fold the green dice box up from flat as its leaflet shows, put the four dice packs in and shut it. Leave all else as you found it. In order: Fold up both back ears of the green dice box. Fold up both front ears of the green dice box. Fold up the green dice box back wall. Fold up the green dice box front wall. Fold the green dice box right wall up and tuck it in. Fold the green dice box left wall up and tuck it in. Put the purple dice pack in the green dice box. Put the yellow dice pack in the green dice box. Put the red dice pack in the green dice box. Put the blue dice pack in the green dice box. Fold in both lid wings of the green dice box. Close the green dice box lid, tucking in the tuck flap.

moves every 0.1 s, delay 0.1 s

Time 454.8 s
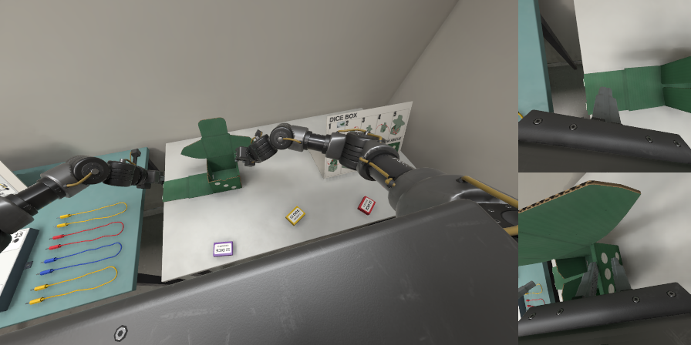C557 R476658373452580536588544518025e571595334 L391662351507589546600495495000e359581266

L473545496494484500500
L479546494493487502500
L488531496495492502500
L496512499498497501500
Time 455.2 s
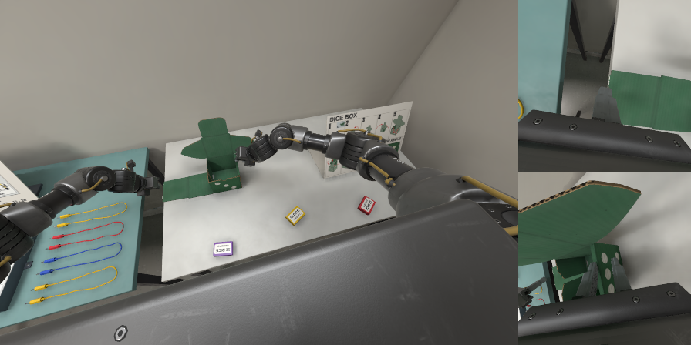C557 R476657373452580536588544518025e571595334 L379679349497592539598496518000e364588268

hold
hold
hold
hold
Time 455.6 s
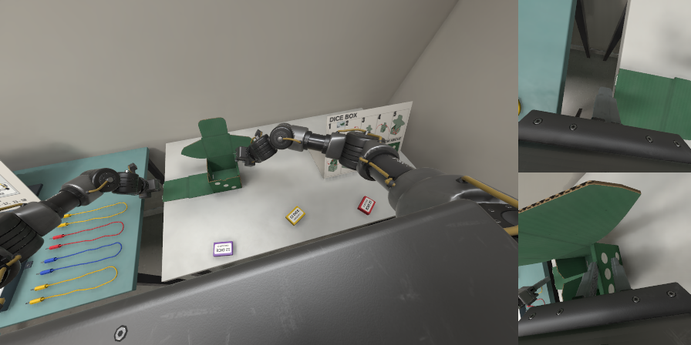C557 R476657373452580536588544518025e571595334 L378682348495592538598497520000e365589269

hold
L499501502
hold
L499502502
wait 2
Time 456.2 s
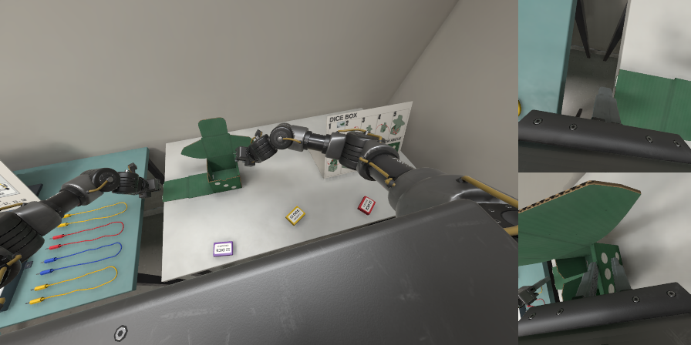C557 R476657373452580536588544518025e571595334 L378682348495592538598497520000e366589269

hold
L501504500
L502507498500499500500
L502508498500498500500
L503507498
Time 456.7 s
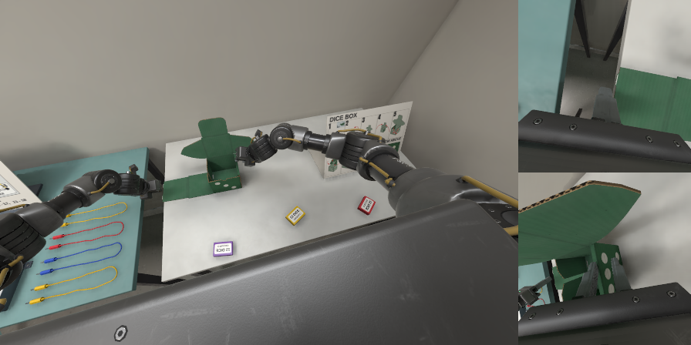C557 R476657373452580536588544518025e571595334 L379684348495592538598497521000e366590269

L507505500
L511503502
L509502503
hold
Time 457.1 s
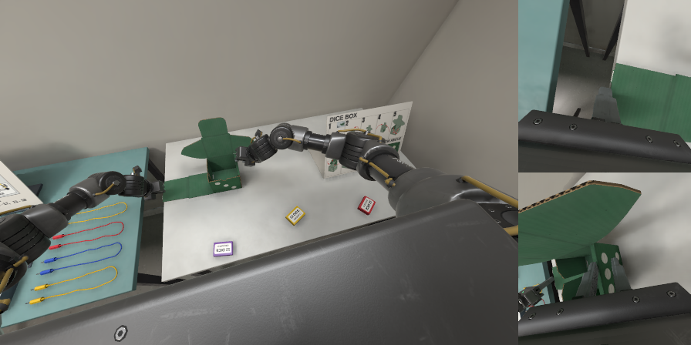C557 R476657373452580536588544518025e571595334 L382685347494592538597497522000e367592269

L504501502
L504500502500500498500
L505495502500500495500e496495500
L506489503501501491500e492492496
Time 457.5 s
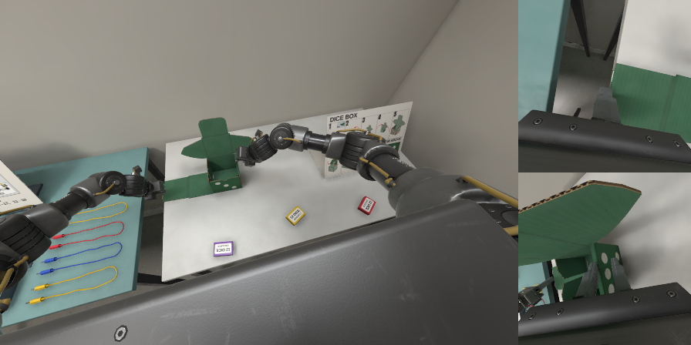C557 R476657373452580536588544518024e571595334 L382685347495592538597496523000e368592269

L508484504502501489500e490492493
L509483504503500488500e490493491
L510482505503500487500
L512482505503501486500
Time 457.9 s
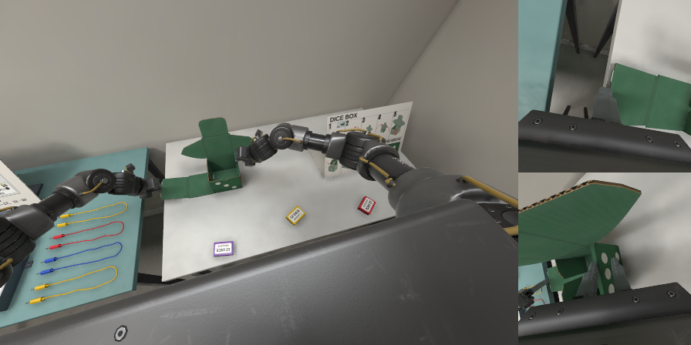C557 R476658373452580536588544518024e571595334 L383678348507591540596482523000e364589266

L514484506504501486500
L517486506504501485500
L518488507504501485500
L519489506503501485500
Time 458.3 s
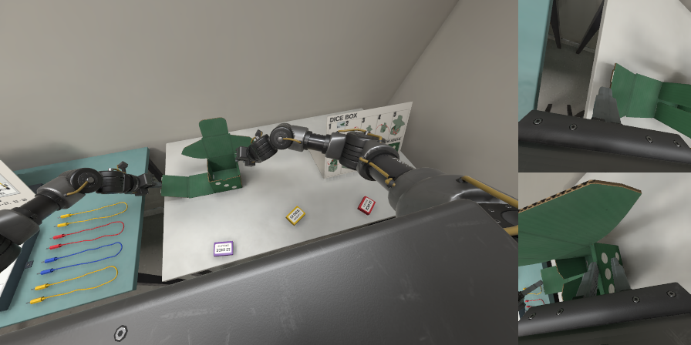C557 R476658373453580536588544518024e571595334 L387671349525586545591463521000e360587263

L515488506503500485500
L513487505503500486500
L513488504503500486500
L513489504503500487500
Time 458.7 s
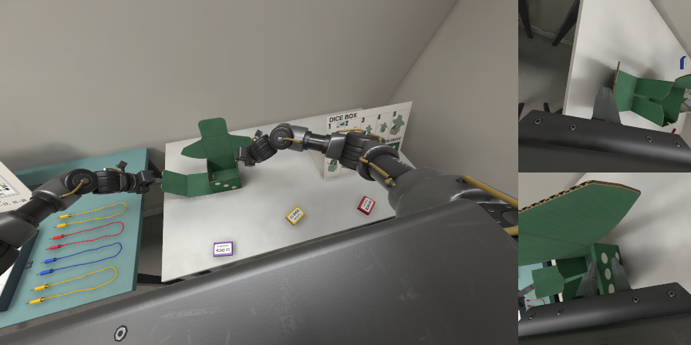C557 R476658373452580536588544518025e571595334 L394666350541577548581445519000e359588260

L514491505503500487500
L516494505503500488500
L518496506503500488500
L517497506503500488500
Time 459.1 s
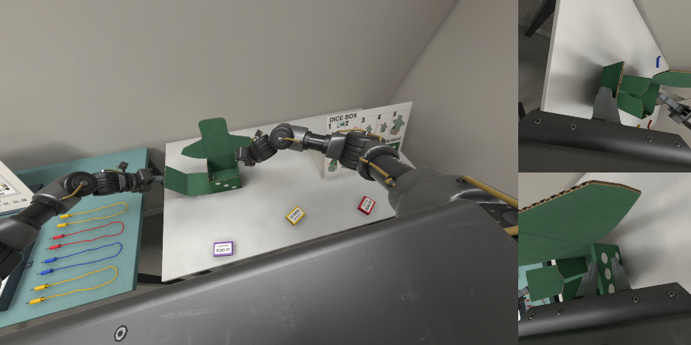C557 R476658373452580536588544518024e571595334 L400662351554567551570431516000e360590259

L516500505502500489500
L515503505502500491500
L509504503501500495500
L503503502501500498500
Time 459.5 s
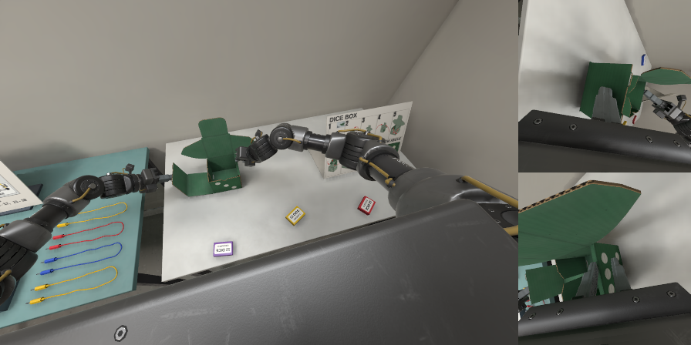C557 R476658373452580536588544518025e571595334 L406662353563557553560421514000e363595259

hold
hold
hold
L499516505
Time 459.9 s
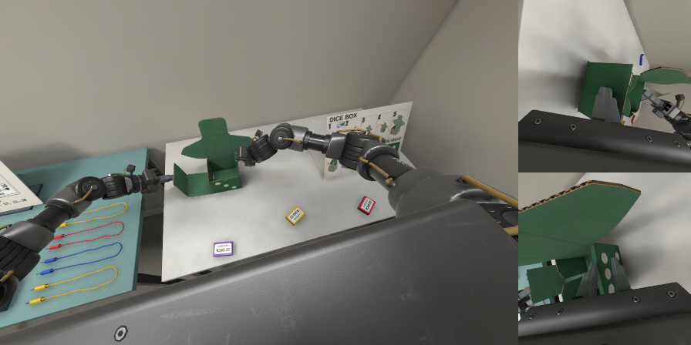C557 R476658373452580536588544518025e571595334 L407662353563556554559420513000e364595259

L498531510499500501500
L499538512
L500533512
L504515508
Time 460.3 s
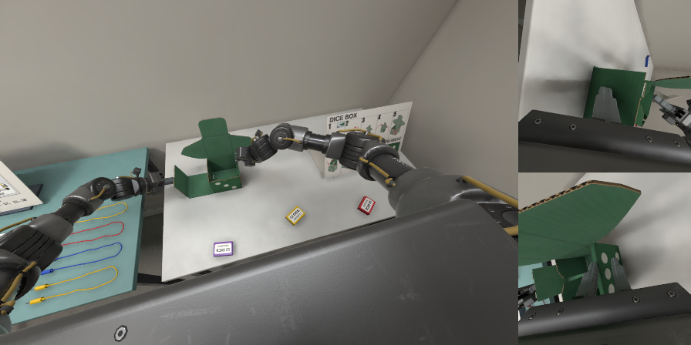C557 R476658373452580536588544518025e571595334 L406673356563556553559421514000e370599265

L508493506500500499515
L509484504501500498500
L509485504501500498532e492496494
L510489504500500497500
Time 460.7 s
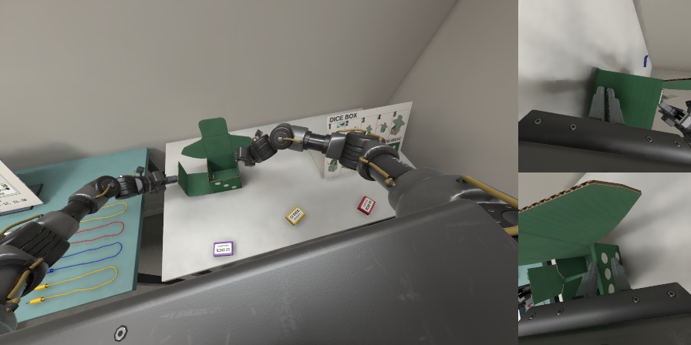C557 R476658373452580536588544518024e571595334 L409671358564555554558420513012e372599267

L512492504500500496527
L513493505501500496500
L514493505501500497509
L516492505500500497500
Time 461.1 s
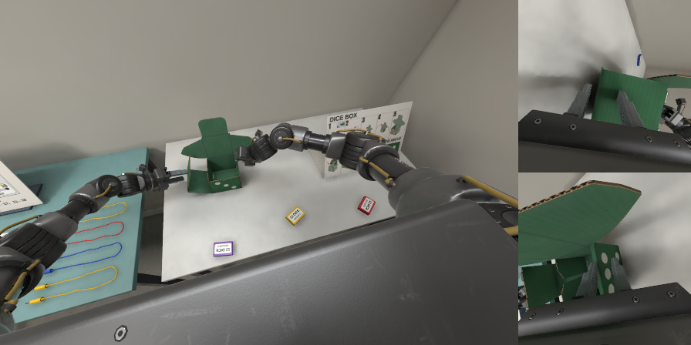C557 R476657373452580536588544518025e571595334 L414667359567551554554417512052e371599266

L517491505500500497504
L518492506
L520493506500500501512
L529487509498500508500
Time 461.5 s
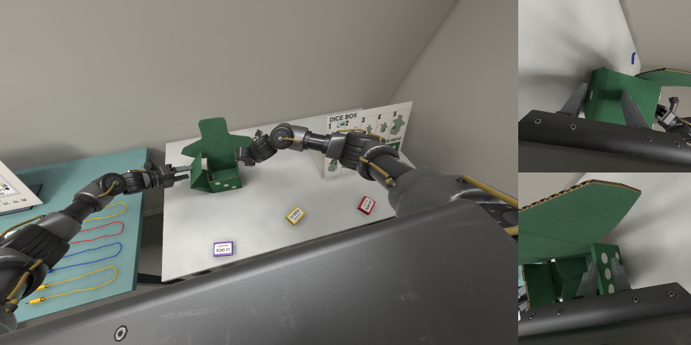C557 R476657373452580536588544518025e571595334 L421663361568549554552415512065e372600266

L537480510496500514508
L531484509497500515500
L520495506497500513500
L514500505497500511500e506492516
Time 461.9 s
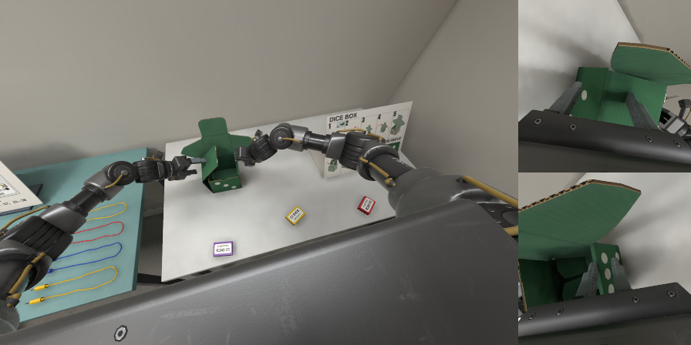C557 R475657373452580536588544518025e570595334 L434656364558562553566426515078e373598270

L514502505497500510500e508492517
L517505505496500513500
L519508506496500515500
L513506505497500511500
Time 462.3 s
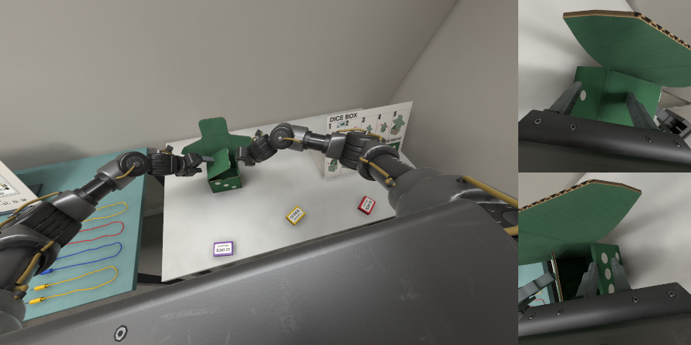C557 R476657373452580536588544518024e571595334 L441657365546574549578440518078e377595277

hold
L499501501500500501500
hold
hold
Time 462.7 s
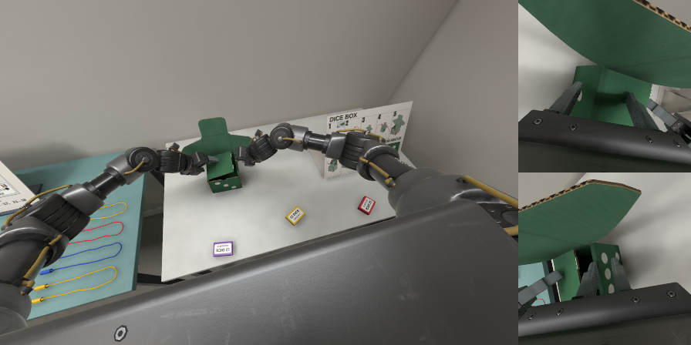C557 R476657373452580536588544518024e571595334 L443658366540577549582445519078e381594282

L503505503499501504500
L508510504498501507505
L510518504498500507500
L508525503498500506500
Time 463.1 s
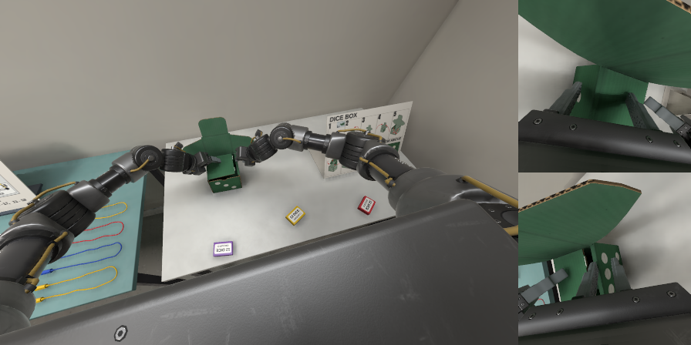C557 R476657373452580536588544518025e571595334 L445660367536580547585451519080e383594284

L503524502498500505500
L498520501499500506490
L495514500498500508500
L494510500497500510477
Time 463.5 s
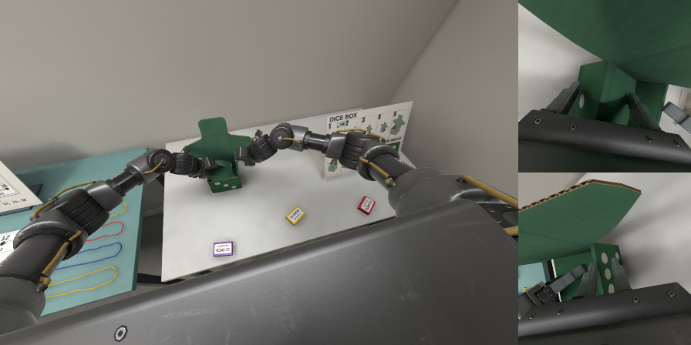C557 R476657373452580536588544518025e571595334 L446669367529584546589459520083e389596286

L493507501497500512500
L493507500497500514490
L493507500496500515486e516491515
L491505499496500516478e518490516
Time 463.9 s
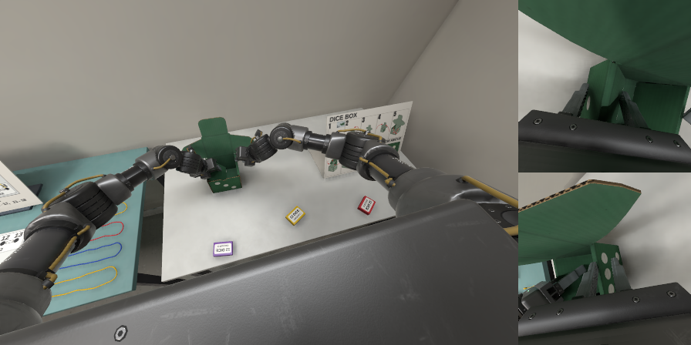C557 R476657373452580536588544518025e570595334 L444672366514590542595476521048e394595290

L491503499496500516500e519491515
L492501500497500514497
L494501500498500509500
hold
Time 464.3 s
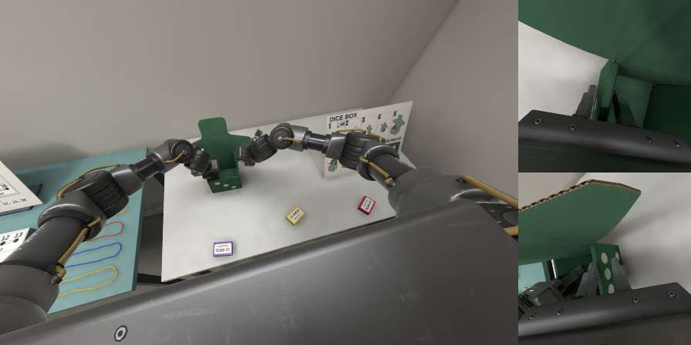C557 R476657373452580536588544518025e570595334 L441672366495592538598497521031e401591296

hold
L498501501500499500487
hold
hold
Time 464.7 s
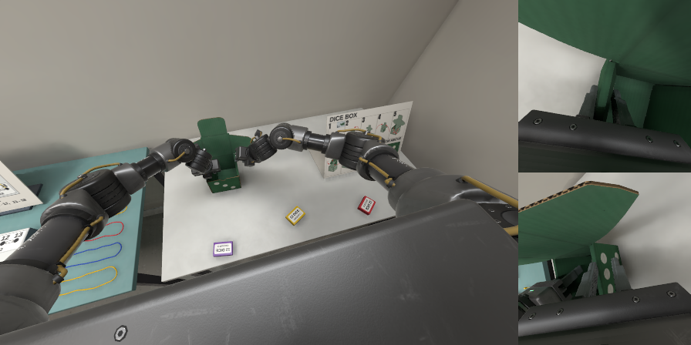C557 R475657373452580536588544518025e570595334 L441672366493592538598498522024e403591297

hold
L498502501499500500491
L498504500495500500500
L498507498490500500500
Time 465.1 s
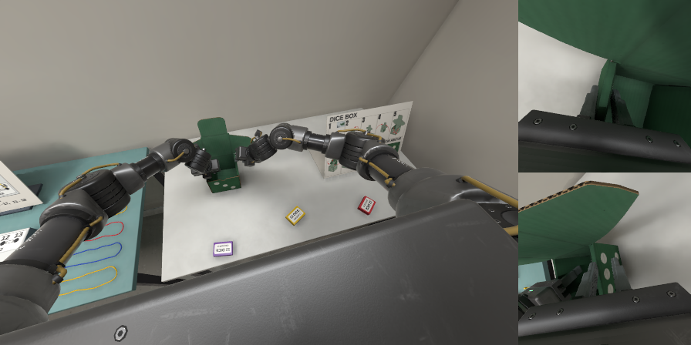C557 R475657373452580536588544518025e570595334 L441672366494593537597497522023e402591297

L498509497487500500504
L498511495487501500500
L498511495491501500490
hold
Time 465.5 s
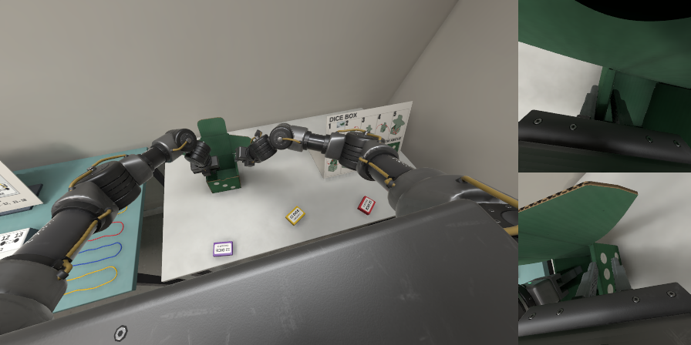C557 R475658373452580536588544518025e570595334 L440673365496597524598499522023e408588301

hold
hold
hold
L498510496
hold
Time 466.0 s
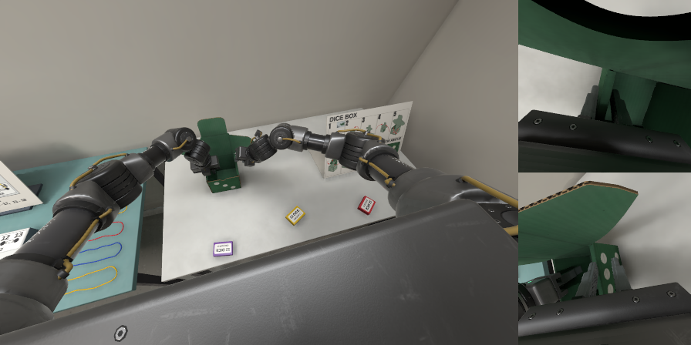C557 R475658373452580536588544518025e570595334 L441673365497597523597498522022e409588301

hold
L496505498
L495500500
L495499500
L496500501499500502490
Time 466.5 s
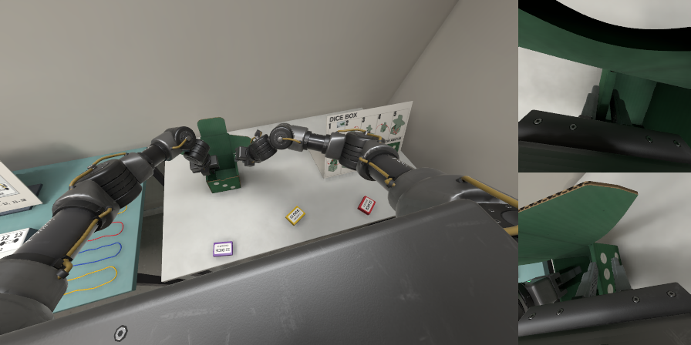C557 R475657373452580536588545518025e570595334 L440672365497598522598498522019e410587301

L497501501499500501491
L497501501499500501491
L498501501499500501491
L498501501499500501492
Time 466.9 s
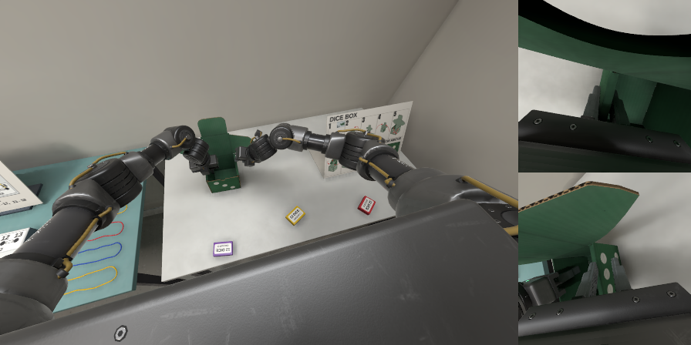C557 R475657373452580536588544518025e570595334 L440672365497598521598499522016e410587302

L499502501500500501493
L499502501500500501493
L500502501500500501493
L500502501499500501494
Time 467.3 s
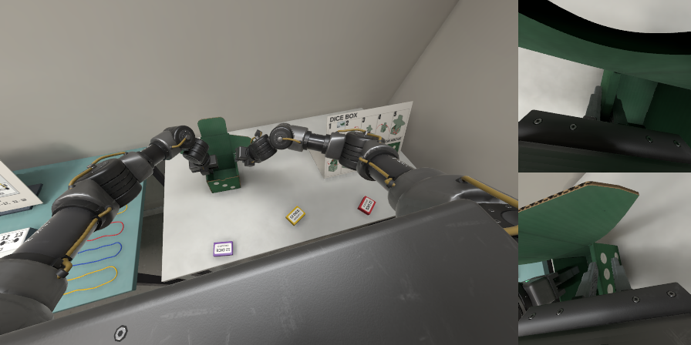C557 R475657373452580536588544518025e571595334 L439672365496598521598499522010e410587302

L501501501499499501495
L501501501500499500495
L501501501500500500495
hold
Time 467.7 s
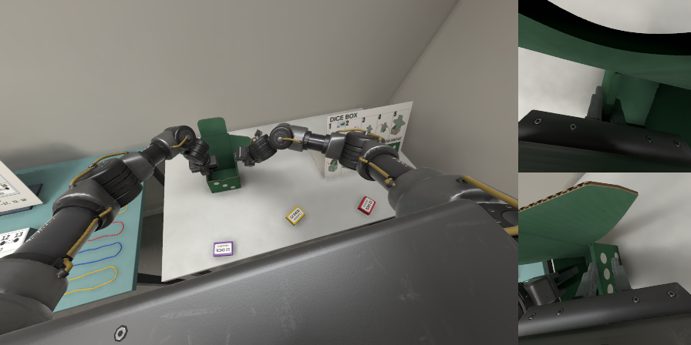C557 R475657373452580536588544518025e571595334 L439672365495598521598500522009e410587302

L501502502500500500505
L501505502
L501509502
L501513502
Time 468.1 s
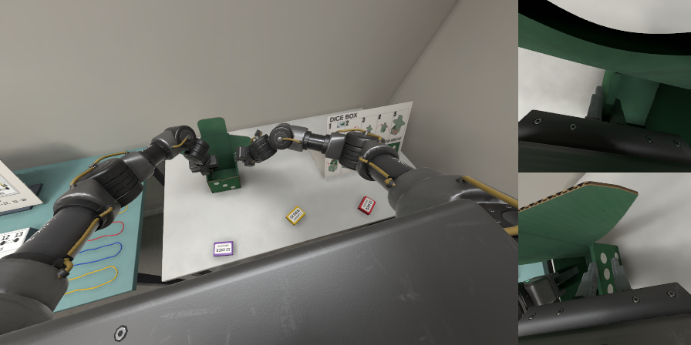C557 R476658373452580536588544518025e571595334 L439673365495598521598500522009e411587302

L501516501
L501518501
L501518501
L501518501
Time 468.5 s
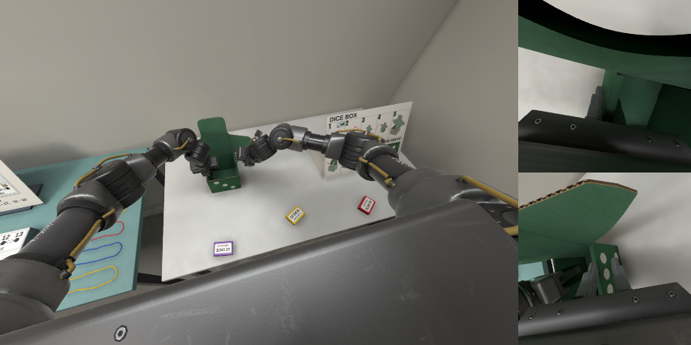C557 R476658373452580536588544518025e570595334 L439675366495598521598500521009e412588302

L502516500
L502517500
L502518501500499499510
L501518501
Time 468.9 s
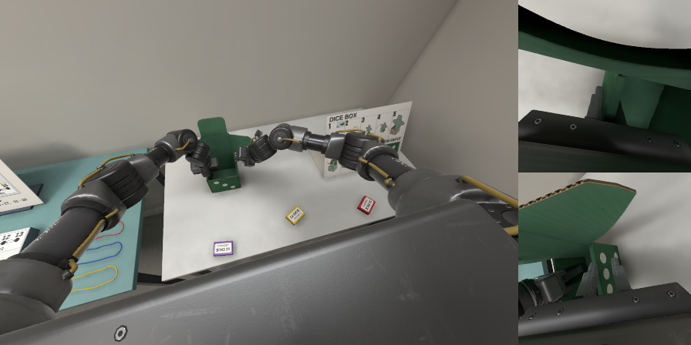C557 R476658374452580537588544518025e570595335 L439677366495598520598500522010e413589303

hold
L501517501
L501515502
L500508502502500501495
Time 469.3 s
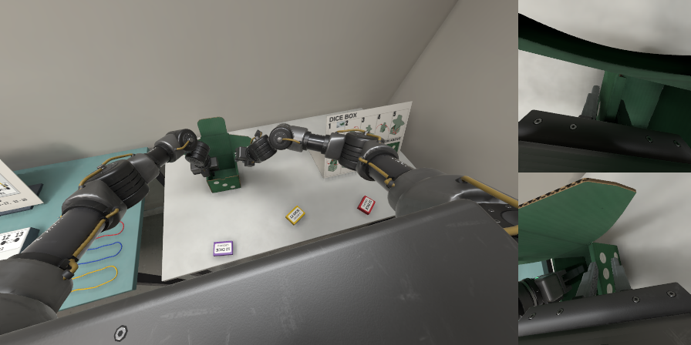C557 R476658373452580537588544518025e570595335 L439677366497598519598499522020e414589303

L500501502
L500501502502499502494
L500501502
hold
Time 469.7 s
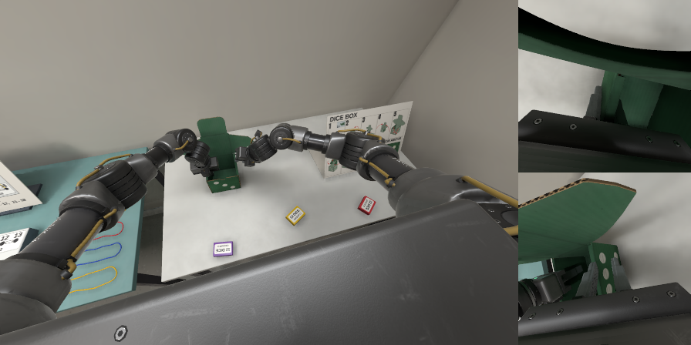C557 R476658373452580536588544518025e571595334 L439676365496598520598500522012e413588301

L501502501501500500500
hold
hold
hold
R503492500 L500500502500500500512
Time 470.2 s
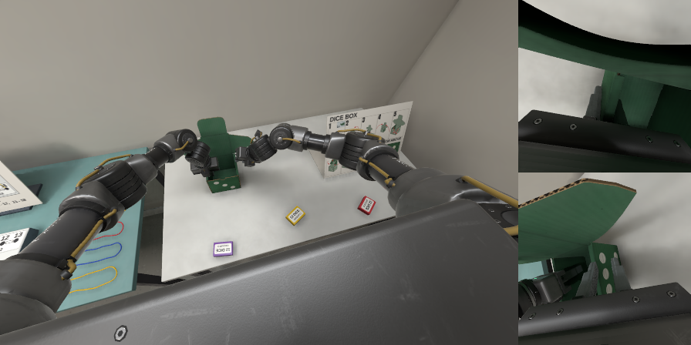C557 R476658373452580536588544518025e571595334 L439676365495598520598500522012e412589301

R506479498499499498540e504486508 L500497503501500500500
R516473494500498498540e516483507 L499491503508500502500
R528479487501495498540e528486502 L500485501515500503500e469504487
R529489482502490497540 L500478498518500504500e466503486
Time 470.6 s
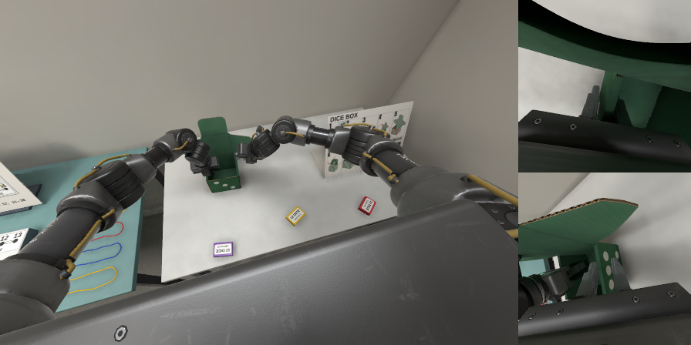C557 R479651370453581535588543519029e574591335 L439675365494597524598500522024e410589299

R524498482503485496533 L501471498518500504500
R519505484503483495500 L500467500518500504500
R517508486503482495500 L500465500518501504540
R515508486503482495500 L502466492515505503540
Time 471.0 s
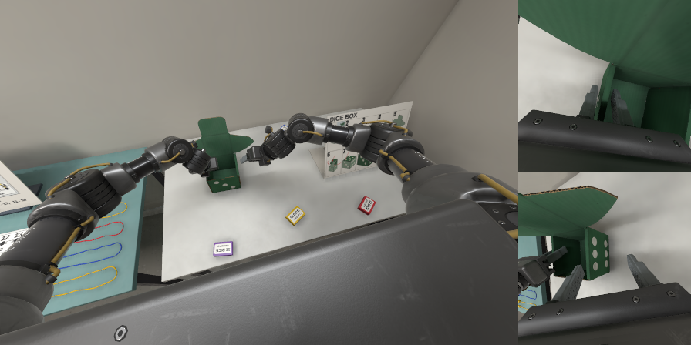C557 R489649364451582529585537538077e585588335 L439663366489587548598500522024e396589295

R515507484503482495500 L504469483511509502540e472491489
R515506484503482495500 L505475474506514502540e473489489
R515506484503482495500 L507482469502517502500e474489489
R515507485502483495500 L508487467499518501500
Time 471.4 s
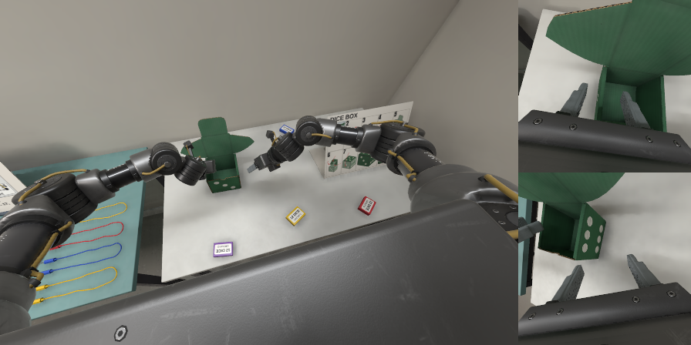C557 R496652358451585520574529560077e591586333 L441650359493577563600501510065e386586290

R515507485502483495500 L508487468498519501500
R516507485503482495500 L508486467498519501500
R516507484503482495500 L509487467498519501500
R515507484503482496500 L509489467498519501500
